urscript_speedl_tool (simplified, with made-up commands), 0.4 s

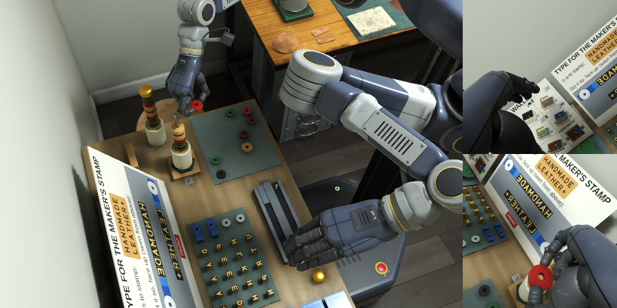R -84 956 738, 23 96 -15, -56 0 -83, 16, tips 17 25 107, 18 67 108, 6 45 65, -11 43 57, -22 41 52. L 152 761 302, -25 97 -5, 95 26 18, 96, tips 15 12 123, 21 -106 124, 4 -106 125, -13 -107 122, -28 -104 102. Base. Camera 2022, 0 85 53, 100 0 0

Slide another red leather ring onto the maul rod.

right: speedl(in_tool([-0.050, 0.111, -0.031, -0.01, 0.01, 0.03]), a=5)
right: rq_move(253)
right: set_thumb([0.000, -0.003, 0.000])
right: set_index([0.000, 0.000, 0.000])
right: set_middle([0.000, 0.000, 0.000])
right: set_ring([0.000, 0.000, 0.000])
right: set_little([0.000, 0.000, 0.000])
left: speedl(in_tool([-0.001, -0.001, 0.001, 0.00, 0.00, 0.00]), a=5)
left: rq_move(0)
left: set_thumb([0.000, 0.000, 0.000])
left: set_index([0.000, 0.000, 0.000])
left: set_middle([0.000, 0.000, 0.000])
left: set_ring([0.000, 0.000, 0.000])
left: set_little([0.000, 0.000, 0.000])
set_base([0.000, 0.000, 0.000])
